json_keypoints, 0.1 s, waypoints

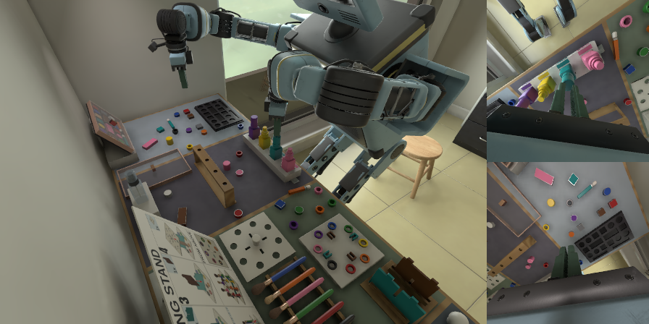R 549 -298 235, 0 1 -100, -34 -94 -1, 4. L 333 9 148, 0 0 -100, 64 77 0, 12. Base. Camera 728 602 666, -30 -67 -68, -90 43 -3
{"right": {"points": [549.5, -299.3, 355.4, 553.2, -287.2, 235.5, 545.3, -309.4, 235.3]}, "left": {"points": [332.6, 8.9, 267.5, 342.9, 21.1, 147.5, 322.6, -3.5, 147.5]}, "base": [0.0, 0.0, 0.000]}

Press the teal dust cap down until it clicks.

{"right": {"points": [549.7, -299.3, 355.3, 553.9, -285.9, 235.4, 544.6, -311.0, 235.3]}, "left": {"points": [332.1, 10.0, 257.5, 342.9, 21.1, 137.4, 322.6, -3.5, 137.5]}, "base": [0.3, -0.3, 0.000]}
